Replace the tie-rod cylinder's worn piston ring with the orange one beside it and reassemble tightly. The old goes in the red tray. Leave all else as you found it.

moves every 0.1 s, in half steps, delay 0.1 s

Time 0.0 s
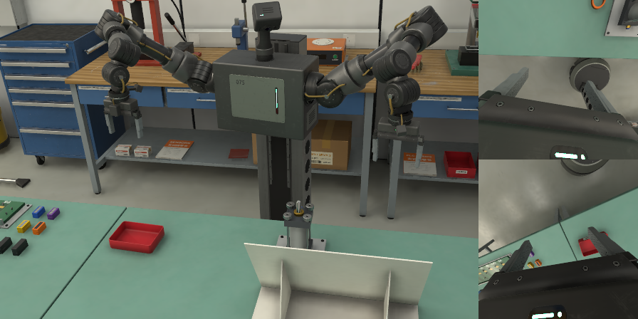C528 R391691665500600500590500457110e379611726 L604692593500600500410500543110e634608647

hold
R500496500 L500496500
R500486500e500486500 L500486500e500486500
R500472500e500472500 L500472500e500472500
R500458500e500458500 L500458500e500458500
R501450502e503452501 L501450502e499452503
R501444502e503450501 L500444500e497450503
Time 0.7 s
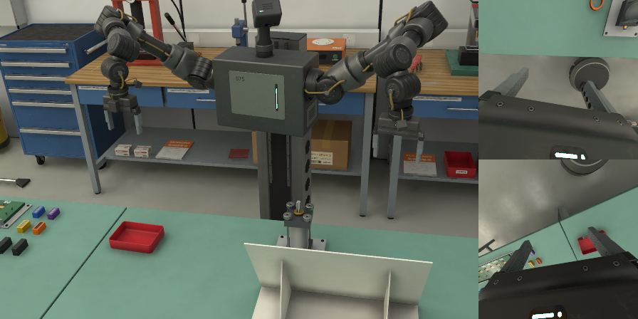C528 R391686665500600500590500457110e380607726 L604688592500600500410500543110e633603647

R500448500e503452501 L500448500e499452503
R500452500e500456500 L500452500e500454500
R500454500e500454500 L500454500e500454500
R500454500e500454500 L500454500e500454500
R500454500e500454500 L500454500e500454500
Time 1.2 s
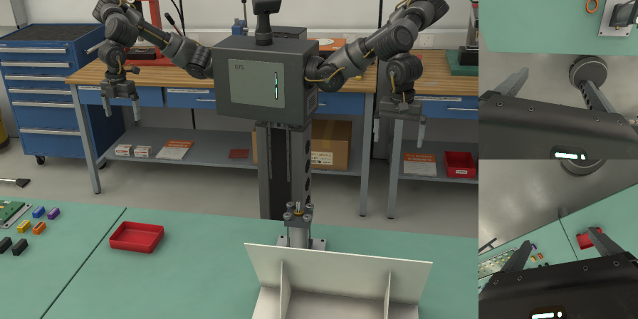C528 R391673665500600500590500457110e380595726 L604675593500600500410500543110e633591647

R500454500e500454500 L500454500e500454500
R500456500e500454500 L500454500e500454500
R500458500e500456500 L500458500e502456499
R500458500e499456498 L500458500e502456499
R500454500e500454500 L500456500e500454500
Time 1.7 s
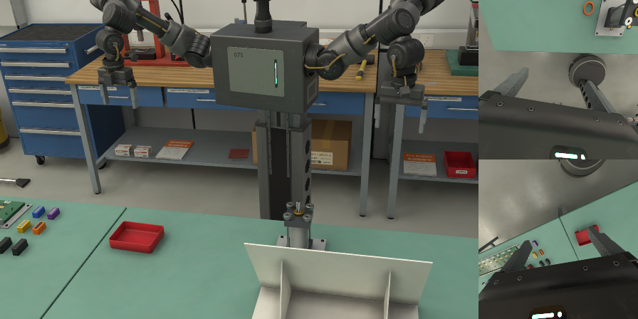C528 R391662665500600500590500457110e380584726 L604664593500600500410500543110e633580647

R500454500e500454500 L500454500e500454500
R500460500e497458499 L501460502e502458499
R500472500e495466498 L501472502e505466496
L500486500
hold
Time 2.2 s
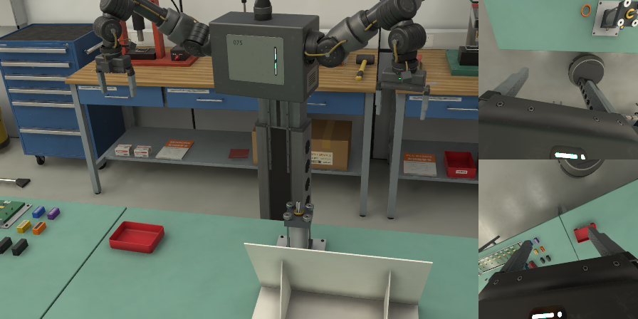C528 R391653665500600500590500457110e380574726 L604654593500600500410500543110e633570647

hold
hold
hold
hold
hold
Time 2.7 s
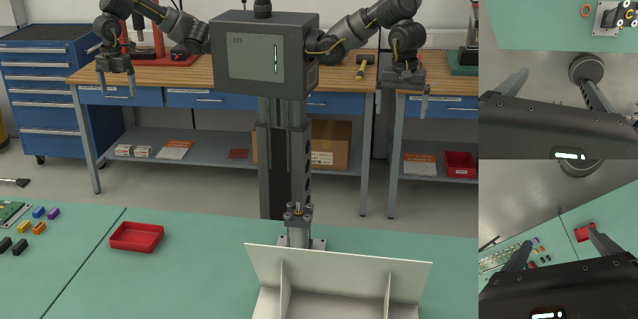C528 R391652665500600500590500457110e379573726 L604654592500600500410500543110e634569647

L500502500500502500500
L503504501499504503500
L507506501500508504500
L512506502499512507500
R501498502 L514510503499516507500
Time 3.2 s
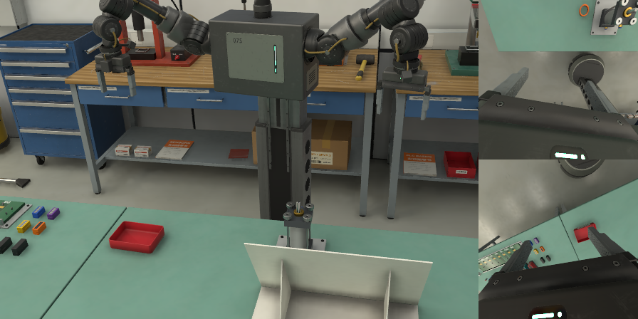C528 R391652665500600500590500457110e379573726 L605655593498600500411498546110e635570647

L514514503497520508500
L514518503498524510500
L513522501497528512500e537538510
L513526501495532513500e539546510
L512532502493536514500e541552511
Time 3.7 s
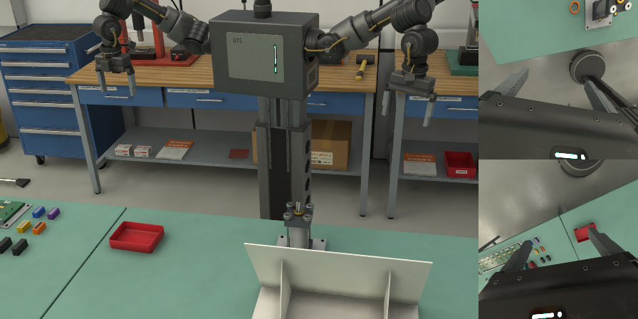C528 R391652665500600500590500457110e379573726 L608659593489599499423492563110e641576650

L510536502492540517500e540554511
L504540500492544517500e538558508
L497544499488548518500e536566504
L490548498486552519500e535574500
L481550497484556520500e531576496
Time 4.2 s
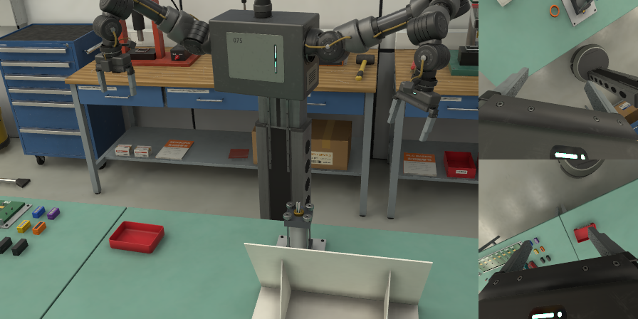C528 R391652665500600500590500457110e379573726 L610667593476597498448489585110e651590652

L474554496483562520500e526580489
L462556492478566520500e522584484
L452556490474570522500e515584479
L441554488470572521500e505588470
L432550488467576520500e497586462
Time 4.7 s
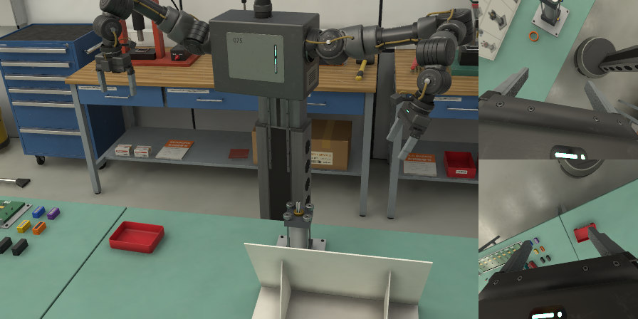C528 R391652665500600500590500457110e379573726 L601682591457590500505502600110e657610649

L420546486463578520500e490582456
L413542485460582519500e481572450
L404538484457584521500e471570443
L400530484454586520500e465562439
L395522484451586519500e457550434
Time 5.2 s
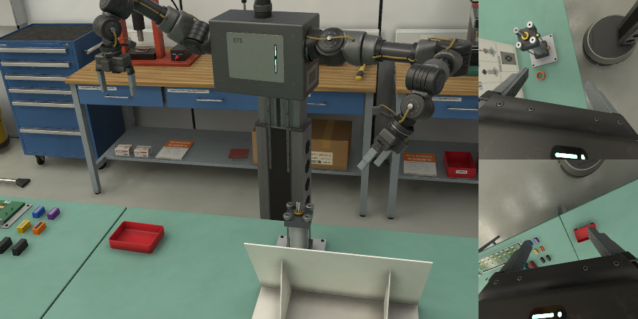C528 R391652665500600500590500457110e379573726 L581692588444582506562537569110e654629638

L392514485447588518500e449538431
L391510490446590516500e442530429
L392506492446590516500e435522430
L397502494447590514500e430506428
L403500498446590512500e427496431
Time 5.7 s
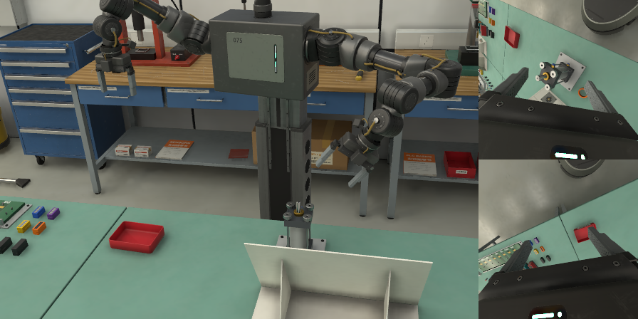C528 R391652665500600500590500457110e379573726 L555696585440579516578561489110e641639621

L412498498447590507500e424482433
L422498501448588505500e423474437
L434498502451586503500e425468445
L444496500452586501500e424464450
L456498499455584497500e427454457
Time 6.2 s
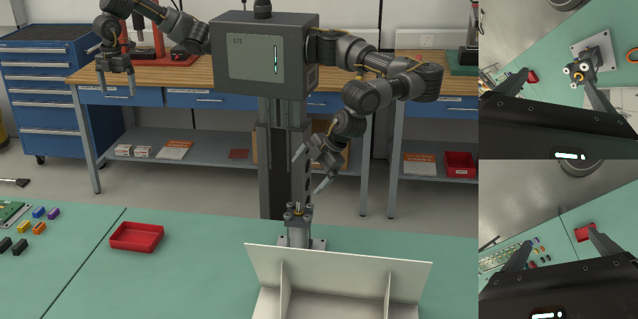C528 R391652665500600500590500457110e380573726 L535695585451584522538544419110e622635605

L465496495458582494500e427450461
L475492491462578492500e433442470
L482490488466574491500e433442476
L491488484467570490500e438444483
L497484482471566488500e443444487
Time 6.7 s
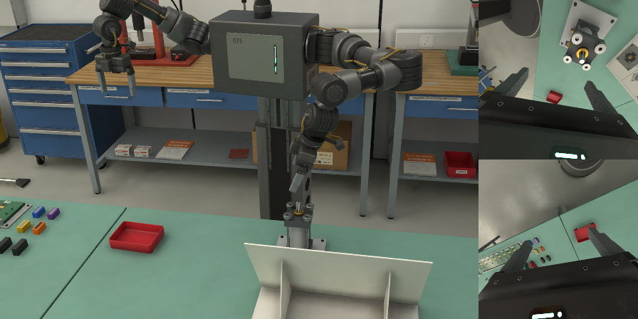C528 R391652665500600500590500457110e379573726 L528694583470593519478513403110e605622597

L502484480473560488500e445442493
L504482479477556486500e451444497
L506480478479550485500e454446500
L508478479481544486500e460454502
L508478479484538487500e467458503
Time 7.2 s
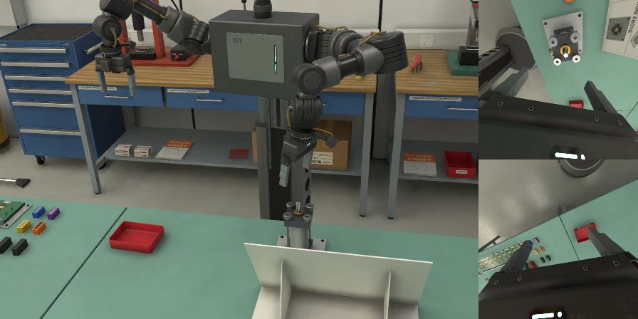C528 R391652665500600500590500457110e379573726 L529690578488599510436500424110e593609595

L509480481486534488500e471466504
L508482483489528489500e474468505
L507486486492522491500
L506488489492516492500
L504492494496510495500
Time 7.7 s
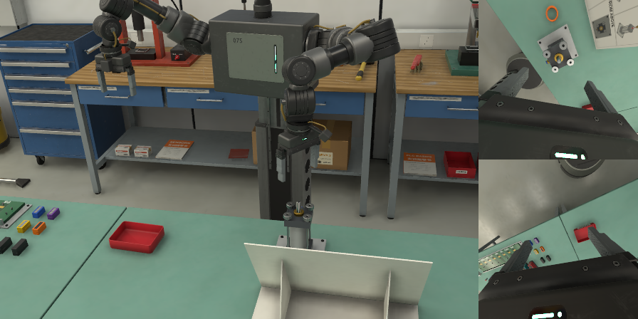C528 R391652665500600500590500457110e379573726 L530685573498600502419500442110e586601596

L503496497497506497500
hold
L500500500500500500500
hold
hold
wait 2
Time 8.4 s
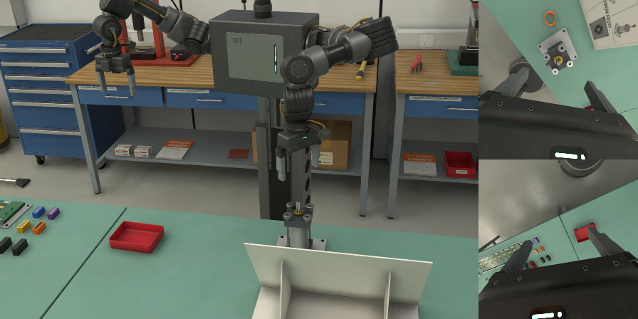C528 R391652665500600500590500457110e379573726 L531685573500600500417500445110e585599596

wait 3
L506492504500500500460e504488505
L512486508500502500460e513478510
L528500519500502500460e524480511
L540528527500502500460
L541566526500500500460
L529592518500500500460
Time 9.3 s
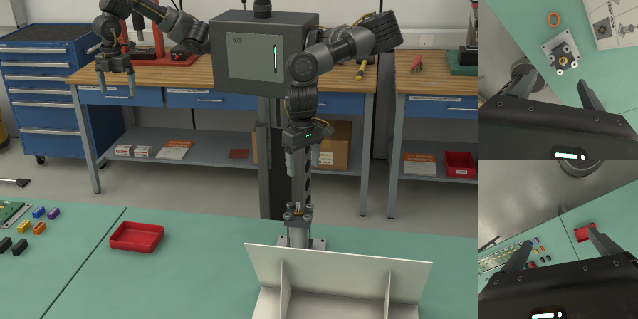C528 R390652665500600500590500457110e379573726 L535685576500600500416500446071e589597598

L517606508500500500472
L505604502500502500500
L500590500
L499572503
L501550502
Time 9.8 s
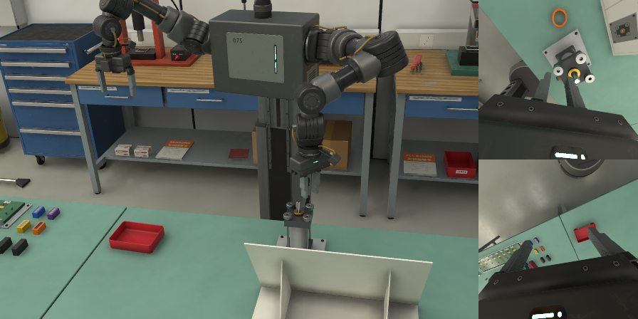C528 R391652665500600500590500457110e379573726 L539707578500600500416500446029e591611594

L500534500
L500518500
L500508500
L500502500
hold
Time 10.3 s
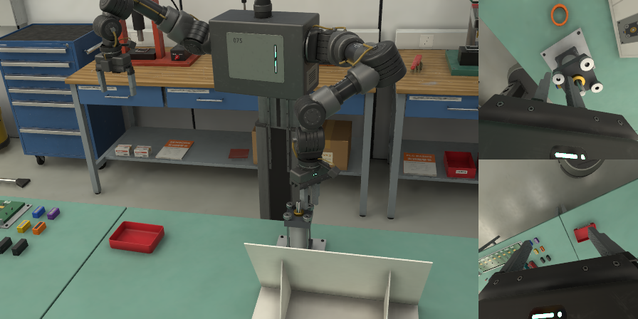C528 R391652665500600500590500457110e379573726 L539717578500600500416500446029e590616593

hold
hold
L500500500500500500471
hold
hold
hold
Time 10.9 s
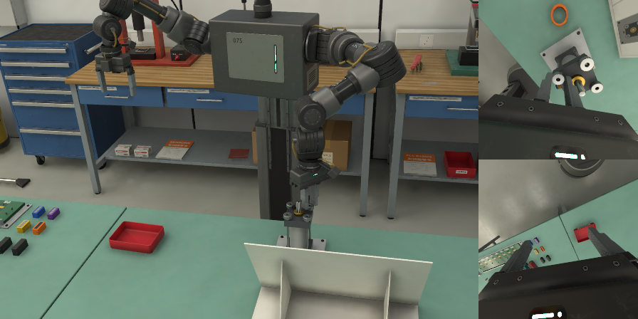C528 R391652665500600500590500457110e379573726 L539717578500600500416500446023e590616593

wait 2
L500500500500474500500
L500500500500430500500
L500500500500392500500
L500500500500378500500
L500500500500376500500
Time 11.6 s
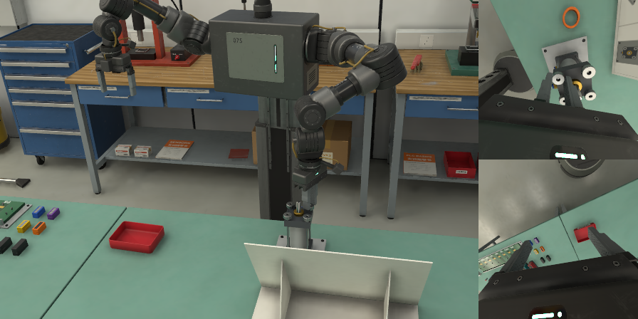C528 R391652665500600500590500457110e379573726 L539717578500600500442500419023e591618593

L500500500500376500500
L500498500500374500500e504512500
L500498500500374500500
L500498500500376500500
L500500500500376500500
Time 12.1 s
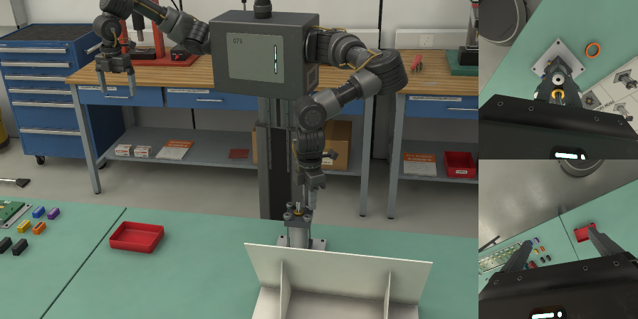C528 R391652665500600500590500457110e380573726 L539717578500600500541500409023e592622593

L500500500500374500500e500500500
L500500500500374500500e496490500
L500500500500376500500
L500498500500376500500
L500498500500376500500e500494500
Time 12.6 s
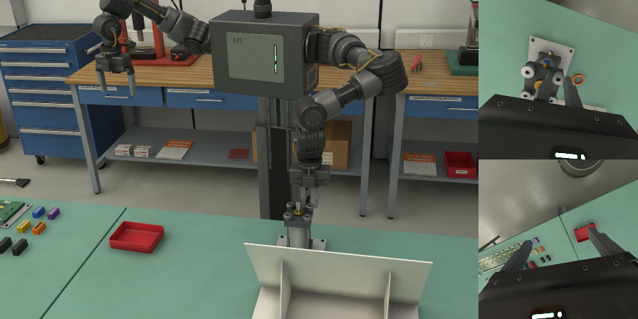C528 R391652665500600500590500457110e379573726 L539717578500600500598500479023e593623593

L500500500500374500500
L500500500499376498500
L500500500499374498500e502502499
L500498500500376500500e498490501
L500498500500374500500
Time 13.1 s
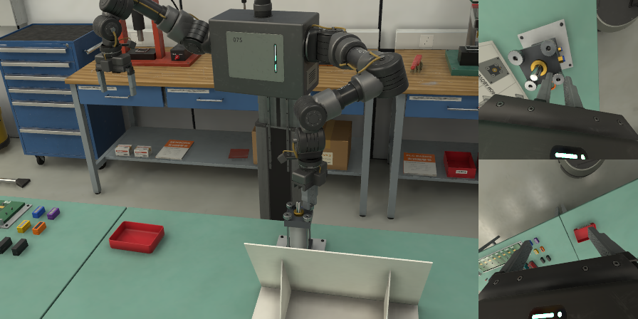C528 R391652665500600500590500457110e379573726 L539717578500600500560500580023e593624593

L500500500500376500500e500502500
L500500500500376500500e496494500
L500500500500376500500
L500500500500374500500
L500498500500376500500e504508500
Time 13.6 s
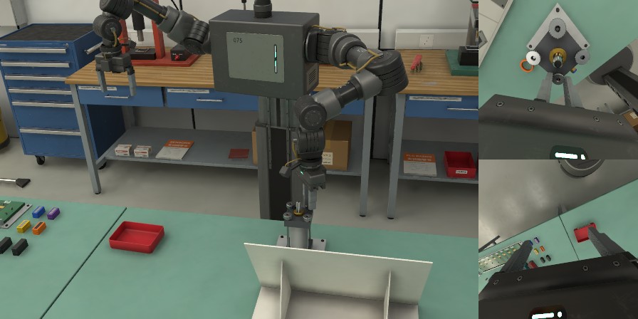C528 R391652665500600500590500457110e379573726 L539717578500600500461500592023e593623593

L500498500500376500500
L500500500500400500500
L500500500500444500500
hold
hold
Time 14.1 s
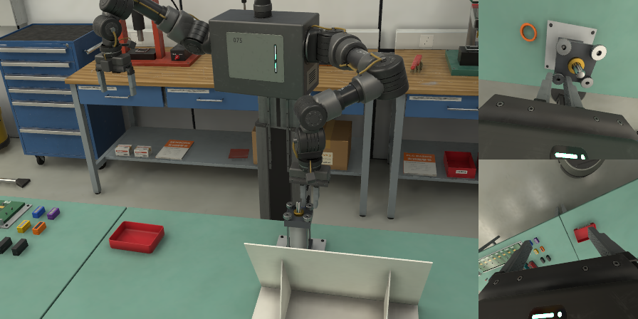C528 R391652665500600500590500457110e379573726 L539717578500600500405500532023e593626593

hold
L500500500500500500510
L500500500500500500506
hold
hold
L501498502500524500500
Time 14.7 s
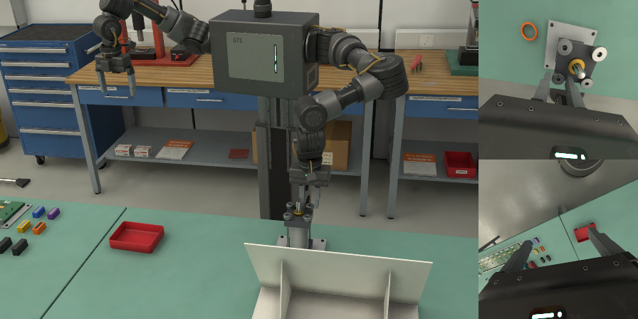C528 R391652665500600500590500457110e379573726 L539717578500600500404500529029e594626593

L501498502500568500500
L500500500500604500500e496484500
L500500500500620500500
L500500500500622500500
L500500500500622500500
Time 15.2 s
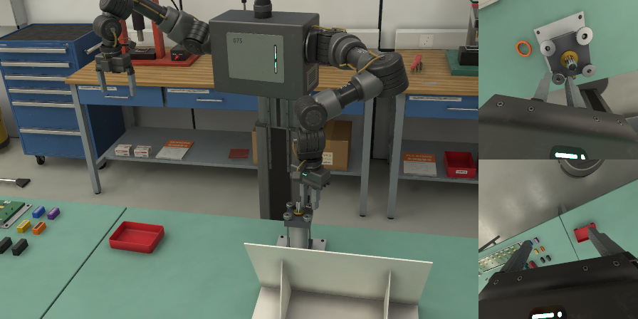C528 R391652665500600500590500457110e379573726 L539717578500600500436500577029e593624593

L500502500500622500500e491484499
L500500500500624500500
L500498500500624500500
L500500500500622500500
L500498500500622500500e494480501
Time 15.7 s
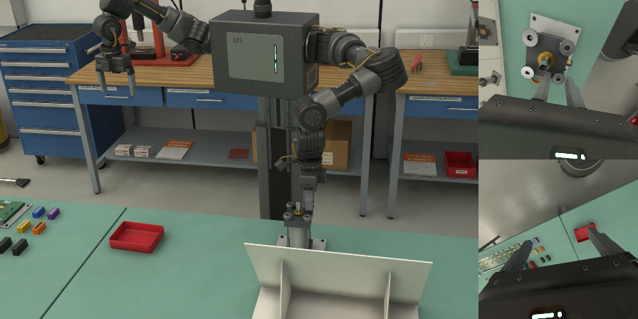C528 R391652665500600500590500457110e379573726 L539717578500600500532500595029e592620593

L500500500500622500500
L500500500500622500500
L500500500500622500500e492480501
L502498499500624500500e498492501
L500500500500624500500
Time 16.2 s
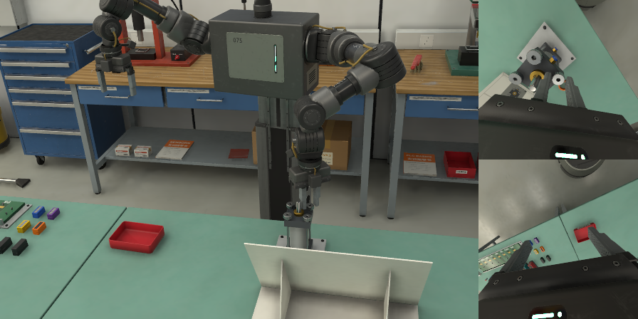C528 R391652665500600500590500457110e379573726 L539717578500600500598500522029e590616593

L501500502500622500500
L500500500501622502500e498496501
L500500500501622502500e504506500
L500500500500622500500
L500500500500622500500
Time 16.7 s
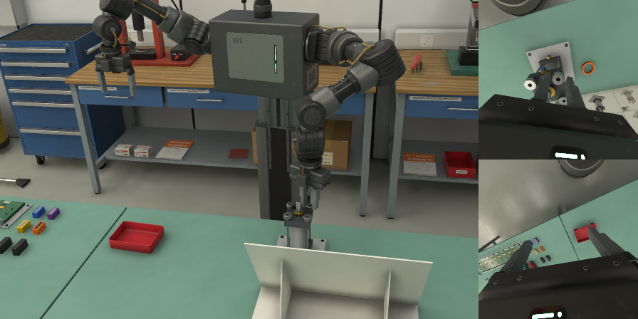C528 R391652665500600500590500457110e379573726 L539717578500600500569500428029e590616593

L500500500500622500500e502506499
L500500500500622500500
L502500499500624500500
L502500499500598500500e504504500
L500500500500556500500
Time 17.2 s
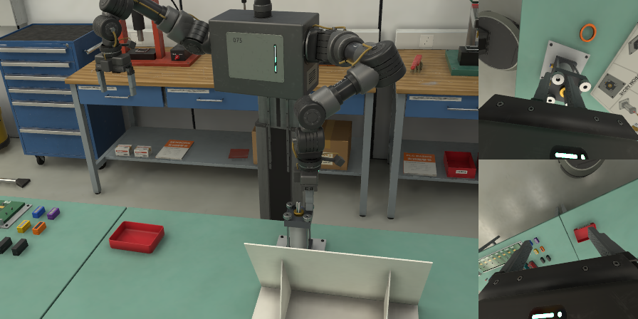C528 R391652665500600500590500457110e379573726 L539717578500600500474500403029e589616593

hold
L500500500
L501500502500498500471
hold
hold
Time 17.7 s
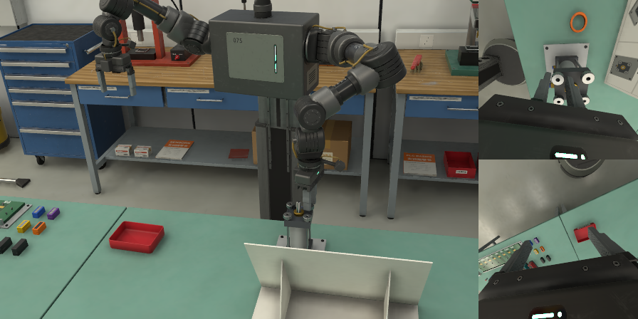C528 R391652665500600500590500457110e379573726 L539717578500600500452500413028e590617593

hold
L500500500500476500500
L500500500500432500500
L500500500500396500500
L500500500500380500500
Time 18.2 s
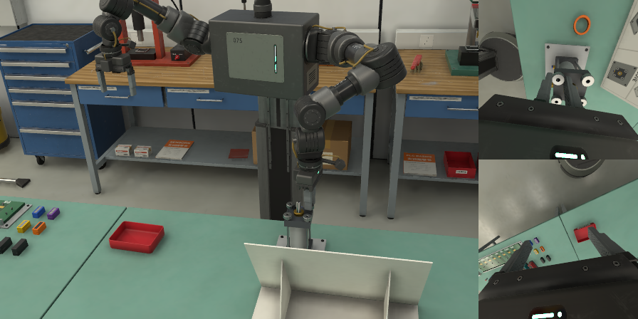C528 R391652665500600500590500457110e379573726 L539717578500600500468500405023e590618593

L500500500500378500500
L500500500500376500500e504512500
L500500500500376500500
L500500500500378500500
L500500500498378501500
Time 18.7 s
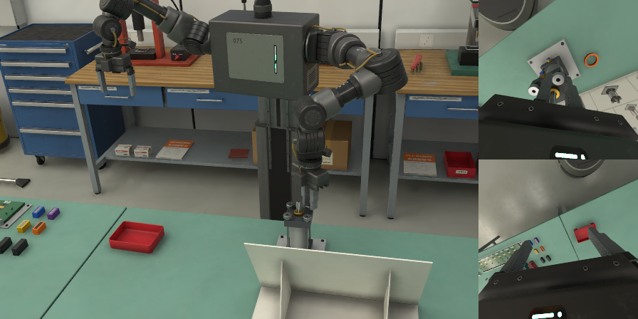C528 R391652665500600500590500457110e379573726 L539717578500600500556500417023e592622593

L500500500498378501500e504510500
L500500500500378500500e496494500
L500500500500376500500
L500500500500378500500
L500500500500376500500e500502500
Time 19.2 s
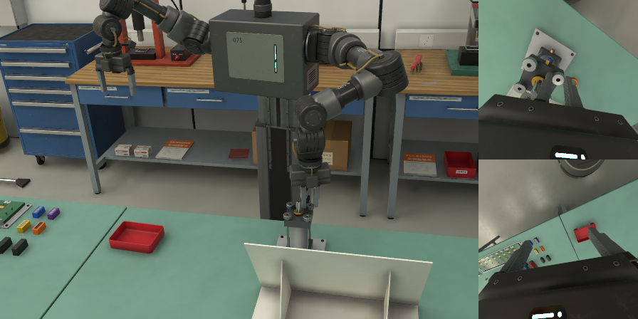C528 R391652665500600500590500457110e379573726 L539717578500600500599500514023e593623593

L500500500500378500500e496490500
L500500500500378500500
L500500500500378500500
L500500500500378500500e500498500
L500500500500376500500e496490500
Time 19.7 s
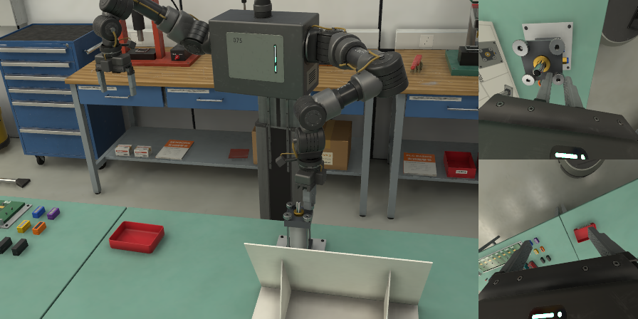C528 R391652665500600500590500457110e379573726 L539717578500600500539500592023e593624593

L500500500500376500500
L500500500500376500500e504506500
L500500500500378500500e500496500
L500500500500378500500
L500500500500378500500e500500500
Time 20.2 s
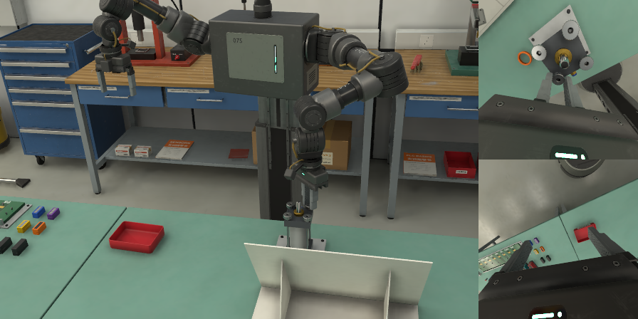C528 R391652665500600500590500457110e379573726 L539717578500600500450500586023e593624593

L500500500500402500500
L500500500500446500500
hold
hold
hold
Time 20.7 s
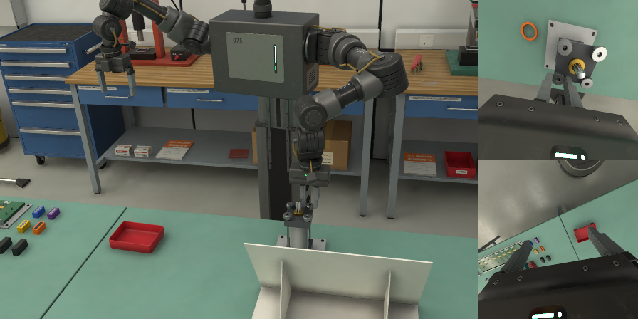C528 R391652665500600500590500457110e379573726 L539717578500600500404500529023e593624593

L500500500500500500510
L500500500500500500506
hold
hold
hold
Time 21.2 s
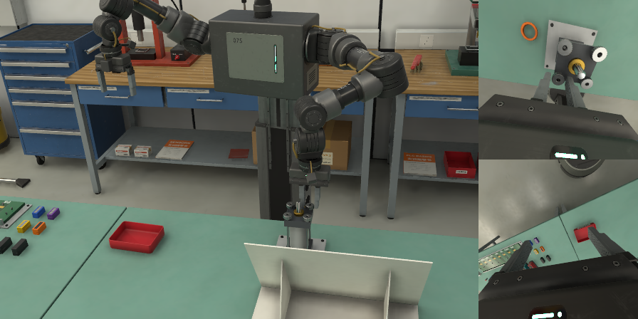C528 R391652665500600500590500457110e379573726 L539717578500600500404500529029e593624593

hold
L500500500500524500500
L500500500500568500500
L500498500500604500500
L500498500500620500500e496484500
L501500502500622500500
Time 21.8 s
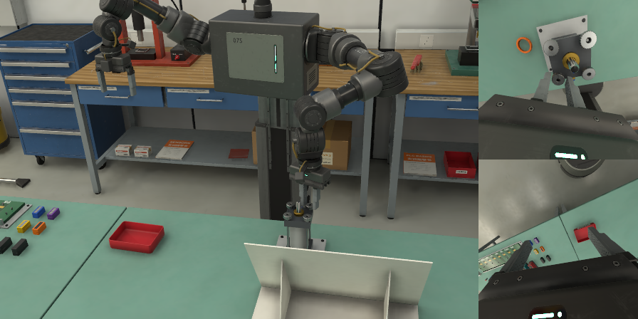C528 R391652665500600500590500457110e379573726 L539717578500600500422500562029e593623593

L500500500500624500500
L500500500500624500500e494482501
L499500498500624500500
L501500502500622500500
L500500500500620500500e494482501
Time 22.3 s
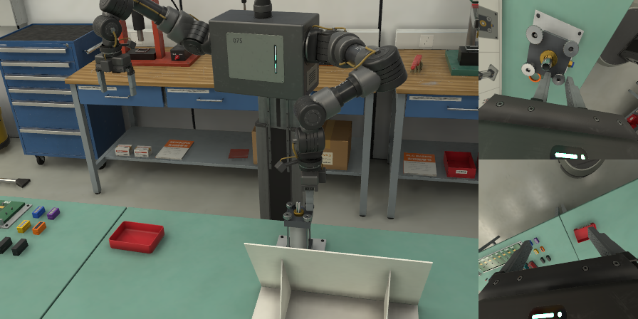C528 R391652665500600500590500457110e379573726 L539717578500600500523500597029e591619593

L503500501500622500500
L500500500500622500500
L500500500500622500500
L500500500500622500500e500500500
L500498500500622500500
